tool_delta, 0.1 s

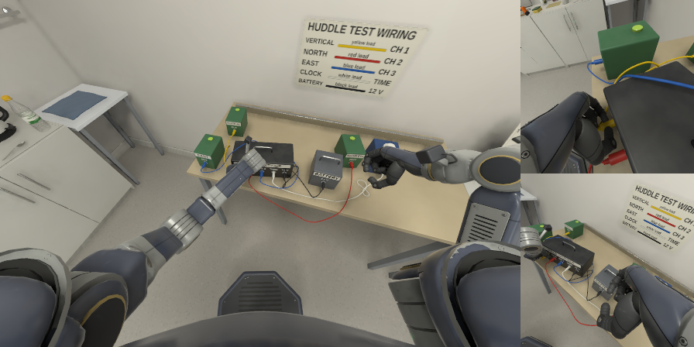R 292 395 271, -34 94 -1, -2 0 100, 9, tips 18 30 106, 18 64 108, 6 43 74, -10 40 66, -21 39 60. L -92 665 473, 21 91 36, 98 -21 -5, 2, tips 19 -34 106, 18 -57 107, 7 -45 62, -10 -43 55, -22 -42 50. Base. Camera 699, 0 81 58, 100 0 0

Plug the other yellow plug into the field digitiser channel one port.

R500500500500500500501t500500500i500500499m500500500r500500500l500500500 L500500501500500500498t500497499i501503499m500500501r500501500l500500500 B500500500
